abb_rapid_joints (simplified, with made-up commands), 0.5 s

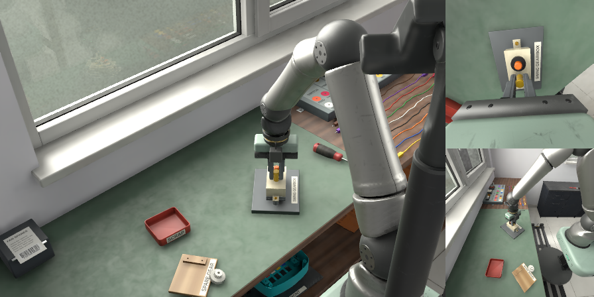R joints 20 30 2 114 -3 37 31, 482 -148 77, 0 -1 -100, -74 -68 1, 15. Torso joints 404. Base. Camera -283 645 1026, 62 -49 -61, -66 -75 -6
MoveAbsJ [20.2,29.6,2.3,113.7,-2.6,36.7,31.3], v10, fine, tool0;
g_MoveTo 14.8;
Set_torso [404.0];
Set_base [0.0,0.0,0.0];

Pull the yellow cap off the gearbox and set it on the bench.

MoveAbsJ [20.4,28.0,2.5,113.5,-2.3,38.5,31.0], v40, fine, tool0;
g_MoveTo 0.0;
